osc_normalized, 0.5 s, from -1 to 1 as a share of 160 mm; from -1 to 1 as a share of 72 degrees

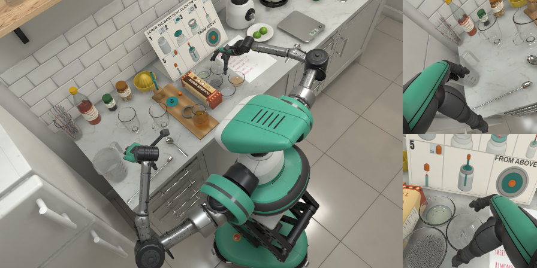R 557 -407 968, 16 44 -88, 94 -34 0, 96, tips 15 -13 123, 24 106 124, 6 106 125, -10 40 66, -21 39 60. L 408 256 1137, 0 0 -100, -100 0 0, 96, tips 15 12 123, 21 -106 124, 4 -106 125, -12 -107 122, -28 -104 102. Base. Camera -217 461 2229, 40 -33 -85, -78 -62 -12

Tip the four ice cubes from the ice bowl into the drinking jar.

[0.000, 0.001, -0.120, -0.003, 0.001, 0.004, -1.00, 0.000, 0.000, 0.000, 0.000, 0.000, 0.000, 0.000, 0.000, 0.000, 0.000, 0.000, 0.000, 0.000, 0.000, 0.000, 0.000, 0.000, 0.000, 0.000, 0.000, 0.000, -1.00, 0.000, 0.000, 0.000, 0.000, 0.000, 0.000, 0.000, 0.000, 0.000, 0.000, 0.000, 0.000, 0.000, 0.000, 0.000, 0.000, 0.000, 0.000]
